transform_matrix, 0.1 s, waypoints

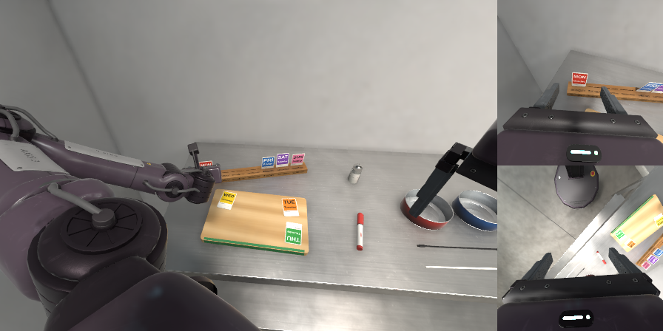R 376 8 451, 0 0 -100, 0 100 0, 110. L 362 596 139, 45 73 -51, 85 -52 1, 80. Camera 108 67 677, 47 56 -68, 76 -65 0
right matrix: -1.000 0.000 -0.002 0.376 0.000 1.000 -0.001 0.008 0.002 -0.001 -1.000 0.451; gripper: 0.110
left matrix: 0.258 0.853 0.454 0.362 0.441 -0.522 0.730 0.596 0.860 0.012 -0.510 0.139; gripper: 0.080

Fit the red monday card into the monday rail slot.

done
